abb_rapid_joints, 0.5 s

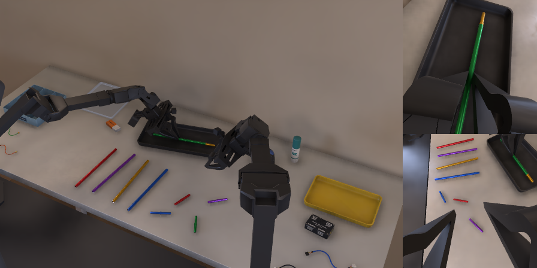R joints 25 7 99 38 66 97, 397 -187 151, -6 59 -81, 100 9 -1, 45. L joints 34 56 42 26 58 126, 572 39 19, 15 -54 -83, -98 -21 -3, 8. Camera -547 -661 1144, 67 36 -65, 47 -88 -1
T_ROB_R: MoveAbsJ [25.0,7.4,99.0,38.1,65.5,96.5], vmax, fine, tool0;
T_ROB_R: g_MoveTo 44.6;
T_ROB_L: MoveAbsJ [33.6,56.0,41.8,25.7,58.1,126.2], vmax, fine, tool0;
T_ROB_L: g_MoveTo 7.6;

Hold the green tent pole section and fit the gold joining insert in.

T_ROB_L: MoveAbsJ [33.6,56.0,42.4,26.1,57.3,125.8], vmax, fine, tool0;
T_ROB_L: g_MoveTo 22.6;
